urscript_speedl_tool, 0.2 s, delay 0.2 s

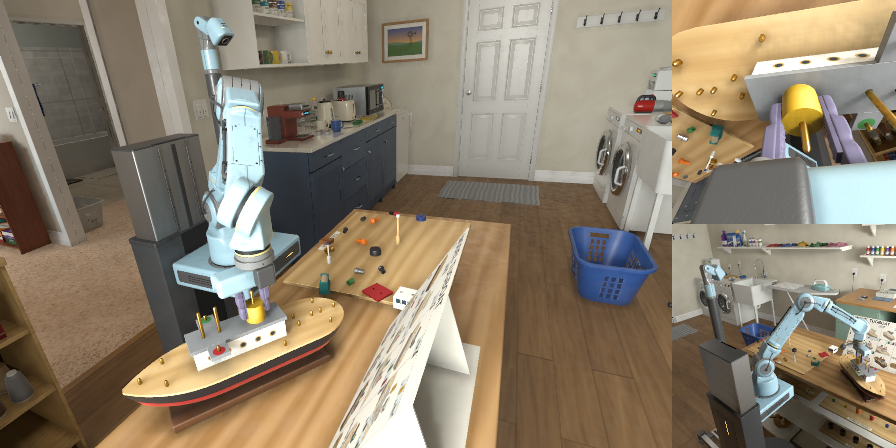R -163 398 586, 0 100 0, -81 0 -58, 32. Base. Camera 1390, -2 39 92, 100 6 0

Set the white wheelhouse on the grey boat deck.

speedl(in_tool([0.000, 0.000, -0.006, 0.00, 0.00, 0.00]), a=5)
rq_move(86)
set_base([0.000, 0.000, 0.00])
